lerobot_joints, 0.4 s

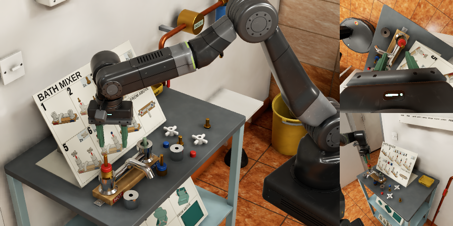R joints -58 43 61 0 76 106, 426 472 180, -1 -1 -100, 74 68 -1, 50. Torso joints 470. Base. Camera -501 1161 1046, 59 -58 -56, -70 -72 0
{"j1.pos": -58.4, "j2.pos": 42.8, "j3.pos": 61.0, "j4.pos": 0.1, "j5.pos": 76.5, "j6.pos": 105.9, "grip.pos": 46, "t1.pos": 469.6, "forward.pos": 0.0, "left.pos": 0.0, "turn_left.pos": 0.0}

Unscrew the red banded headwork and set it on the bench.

{"j1.pos": -59.2, "j2.pos": 47.6, "j3.pos": 58.7, "j4.pos": 0.0, "j5.pos": 73.9, "j6.pos": 116.0, "grip.pos": 46, "t1.pos": 469.6, "forward.pos": -0.1, "left.pos": 0.0, "turn_left.pos": 0.0}
